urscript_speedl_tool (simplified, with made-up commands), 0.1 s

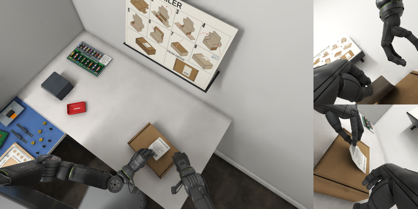R 99 992 96, 6 100 2, -38 0 92, 38, tips 13 14 105, 18 65 105, 3 64 106, -10 66 103, -23 67 92. L -27 983 141, 57 60 56, -43 80 -43, 0, tips 13 -36 104, 20 -43 106, 3 -44 105, -10 -41 101, -23 -40 92. Base. Camera 1112, 0 93 37, 100 0 0

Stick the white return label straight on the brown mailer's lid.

right: speedl(in_tool([0.000, 0.000, 0.000, 0.00, 0.00, 0.00]), a=5)
right: rq_move(138)
right: set_thumb([0.000, 0.000, 0.000])
right: set_index([0.000, 0.000, 0.000])
right: set_middle([0.000, 0.000, 0.000])
right: set_ring([0.000, 0.000, 0.000])
right: set_little([0.000, 0.000, 0.000])
left: speedl(in_tool([-0.001, 0.051, 0.026, -0.07, -0.02, -0.04]), a=5)
left: rq_move(253)
left: set_thumb([0.000, 0.000, 0.000])
left: set_index([0.000, 0.000, 0.000])
left: set_middle([0.000, 0.000, 0.000])
left: set_ring([0.000, 0.000, 0.000])
left: set_little([0.000, 0.000, 0.000])
set_base([0.000, 0.000, 0.00])
